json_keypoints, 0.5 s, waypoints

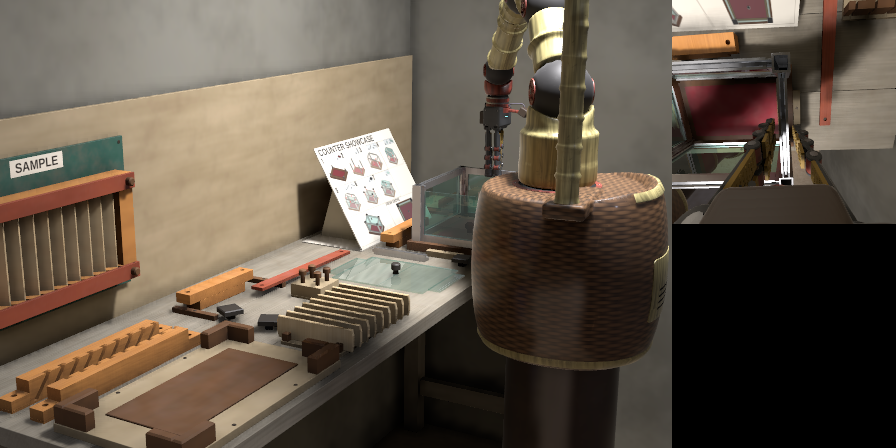R 346 -660 1030, -1 2 -100, -10 -99 -2, 28. Base. Camera -380 1958 1556, 41 -88 -25, -91 -42 -1
{"arm": {"points": [346.9, -662.9, 1150.5, 348.1, -636.4, 1031.0, 343.4, -684.0, 1030.0]}, "base": [0.0, 0.0, 0.000]}

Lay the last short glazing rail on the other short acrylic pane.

{"arm": {"points": [350.6, -647.8, 1193.0, 352.2, -622.2, 1073.3, 347.5, -669.9, 1072.6]}}
